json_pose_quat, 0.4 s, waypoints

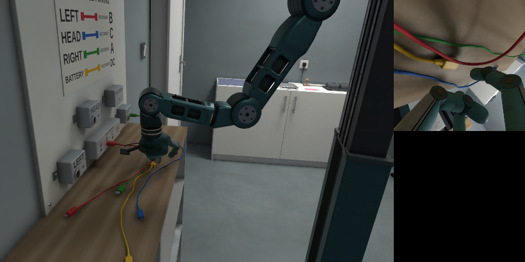R 467 69 26, 4 -68 -73, 5 -73 68, 40, tips 0 29 107, 24 14 152, -24 14 152. Base. Camera 128 901 455, 25 -91 -35, -96 -28 6
{"arm": {"position": [0.467, 0.069, 0.026], "rotation": [0.365, 0.931, 0.029, 0.011], "gripper": 0.040, "thumb": [0.000, 0.029, 0.107], "index": [0.024, 0.014, 0.152], "middle": [-0.024, 0.014, 0.152]}, "base": [0.000, 0.000, 0.000]}

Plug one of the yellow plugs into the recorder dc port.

{"arm": {"position": [0.485, 0.087, 0.010], "rotation": [0.366, 0.930, 0.029, 0.010], "thumb": [0.000, 0.030, 0.107], "middle": [-0.024, 0.013, 0.152]}}
